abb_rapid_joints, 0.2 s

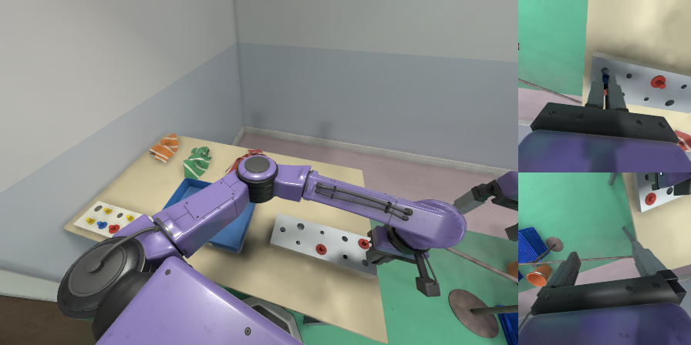R joints 152 47 33 97 -22 -101 59, 498 -312 1040, 0 0 -100, 0 100 0, 94. L joints 87 -11 94 77 -56 -116 139, 389 -171 892, 0 0 -100, -21 98 0, 11. Torso joints 676. Base. Head 28 48. Camera 120 37 1390, 59 31 -74, 47 -88 0
T_ROB_R: MoveAbsJ [152.3,46.5,33.3,96.7,-21.6,-101.0,58.8], vmax, fine, tool0;
T_ROB_R: g_MoveTo 94.0;
T_ROB_L: MoveAbsJ [86.7,-11.0,94.5,77.3,-55.7,-115.7,138.6], vmax, fine, tool0;
T_ROB_L: g_MoveTo 10.7;
Set_torso [676.2];
Set_base [0.0,0.0,0.0];
Set_head [28.0,48.1];

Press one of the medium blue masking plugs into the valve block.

T_ROB_L: MoveAbsJ [86.1,-10.8,93.9,77.6,-56.7,-114.8,138.1], vmax, fine, tool0;
T_ROB_L: g_MoveTo 0.5;
Set_base [0.1,0.0,0.0];
